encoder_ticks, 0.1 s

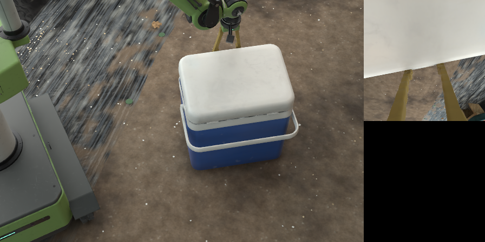R joints -84 74 142 11 87 102, 78 876 364, -20 7 -98, -31 -95 0, 69. Torso joints 12. Camera 1207 178 1540, -59 26 -76, 45 89 -4
1092,2888,3663,2175,3042,3207,69,12

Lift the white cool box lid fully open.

1108,2828,3645,2176,3045,3192,54,12
